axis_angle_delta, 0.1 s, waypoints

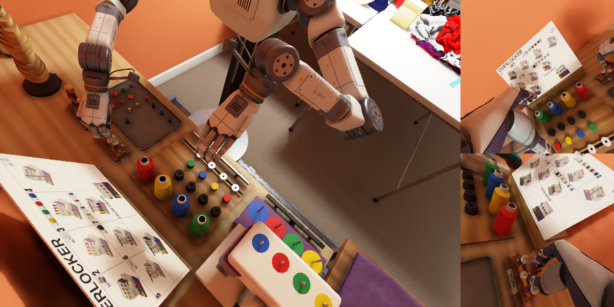R 630 -34 857, 0 0 -100, 77 64 0, 11, tips 15 32 124, 24 58 126, 6 58 125, -10 42 58, -22 41 53. L 500 290 1074, 0 0 -100, -100 0 0, 96, tips 15 12 123, 21 -106 124, 4 -106 125, -13 -107 122, -28 -104 102. Base. Camera 790 448 1550, -50 -19 -85, -65 73 22

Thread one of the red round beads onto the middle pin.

right position: 0.0 0.0 -1.4; rotation: 0.29 -0.85 -0.44 0.1; gripper: 0.0; thumb: 0.0 0.9 -0.3; index: -0.1 -0.6 -0.2; middle: 0.0 -0.3 -0.2; ring: 0.0 0.0 0.0; little: 0.0 0.0 0.0
left position: 0.0 0.0 0.0
base: 0.0 0.0 0.0
